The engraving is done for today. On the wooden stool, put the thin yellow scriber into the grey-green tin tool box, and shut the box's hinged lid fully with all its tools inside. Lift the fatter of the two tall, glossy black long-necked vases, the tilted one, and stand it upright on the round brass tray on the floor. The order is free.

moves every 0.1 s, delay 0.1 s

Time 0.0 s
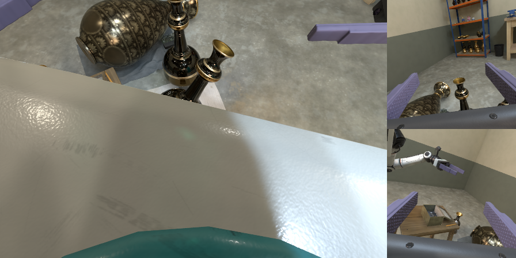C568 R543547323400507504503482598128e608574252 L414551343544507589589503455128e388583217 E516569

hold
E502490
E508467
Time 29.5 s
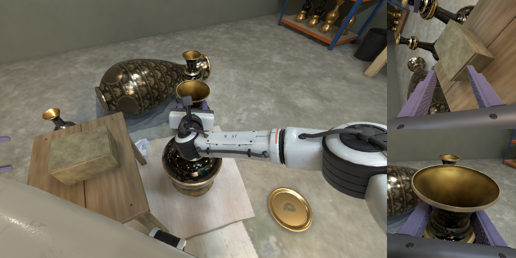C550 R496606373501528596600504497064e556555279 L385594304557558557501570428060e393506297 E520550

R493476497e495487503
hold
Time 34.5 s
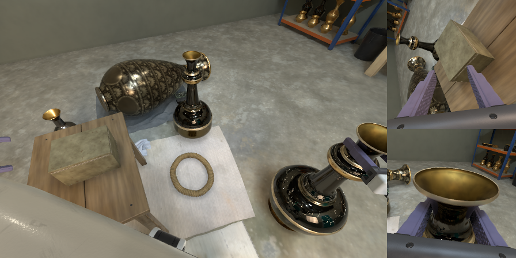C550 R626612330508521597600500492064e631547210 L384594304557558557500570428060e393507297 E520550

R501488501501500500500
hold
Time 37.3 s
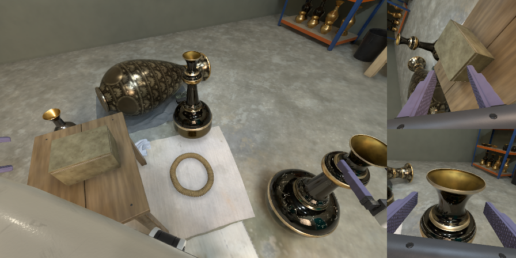C549 R625618311507520598600500492128e631548199 L385594304557558558501570429060e393507298 E520550

R497481468
R498482476
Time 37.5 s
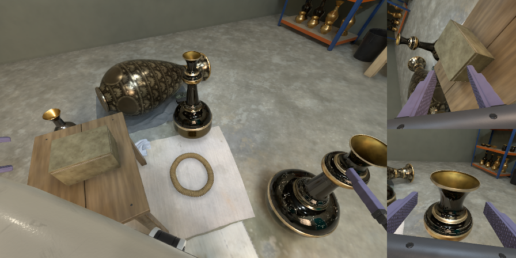C549 R625614303507520598600500492128e630545190 L385594304557558558501570429060e393507298 E520550

R498486483
R499493492
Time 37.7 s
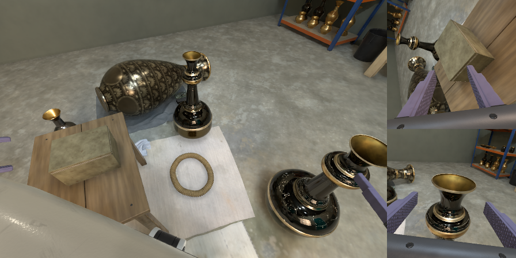C549 R624610298507520598600500492128e629542183 L385594304557558558501570429060e393507298 E520550

R500498498
hold
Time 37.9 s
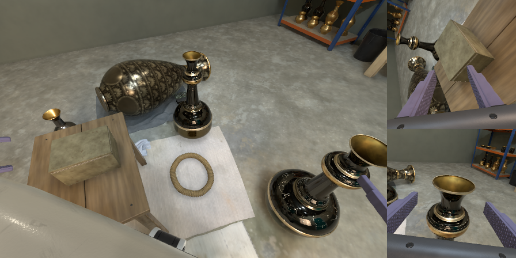C549 R624609297507520598600500493128e628541180 L385594304557558558501570429060e393507298 E520550

hold
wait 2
R500501499
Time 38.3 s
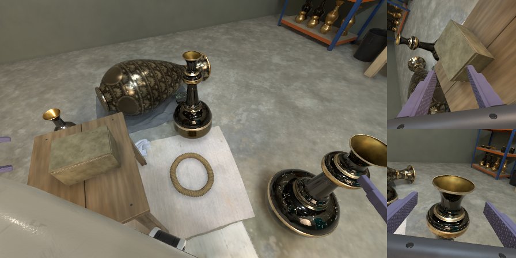C549 R624609297507520598600500493128e628541180 L385594304557558558501570429060e393507298 E520550

R499502499
R499504499
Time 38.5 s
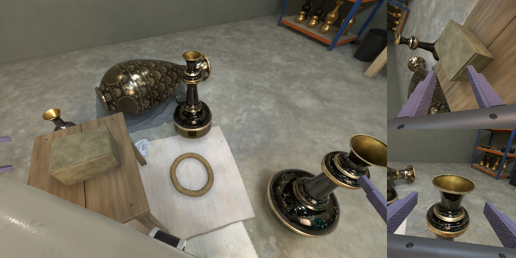C549 R624609297507520598600500493128e628541180 L385594304557558558501570429060e393507298 E520550

R499504499
R499503499
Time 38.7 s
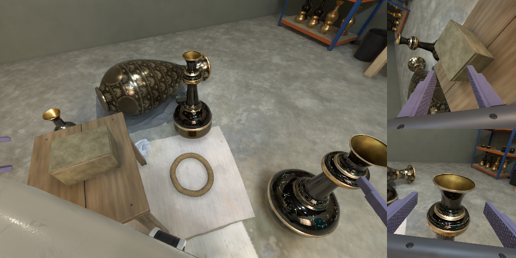C549 R624610296507520598600500493128e628541181 L385594304557558558501570429060e393507298 E520550

hold
hold
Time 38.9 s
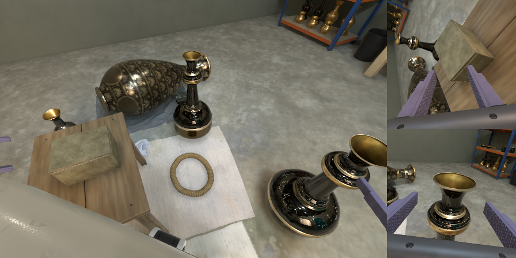C549 R624611296507520598600500493128e628541181 L385594304557558558501570429060e393507298 E520550

hold
hold
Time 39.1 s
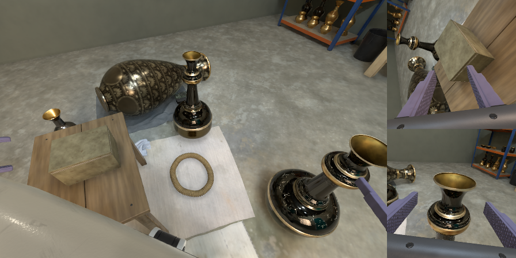C549 R624611296507520598600500493128e628542181 L385594304557558558501570429060e393507298 E520550

hold
hold
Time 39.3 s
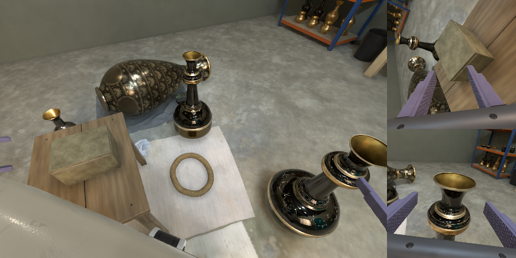C549 R624611296507520598600500493128e628542181 L385594304557558558501570429060e393507298 E520550

hold
hold
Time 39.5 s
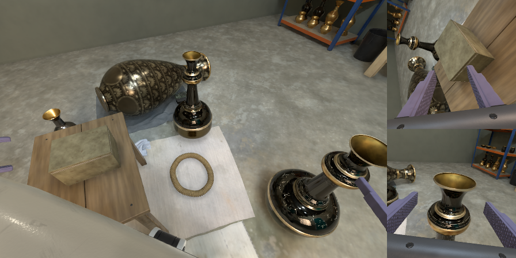C549 R624611296507520598600500493128e628542181 L385594304557558558501570429060e393507298 E520550

hold
hold
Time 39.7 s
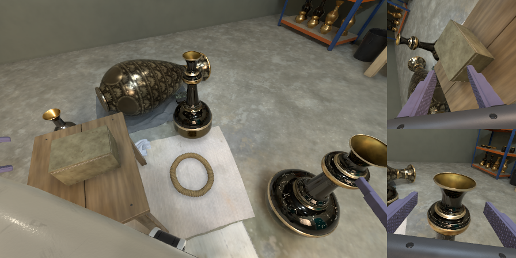C549 R624611296507520598600500493128e628542181 L385594304557558558501570429060e393507298 E520550

done
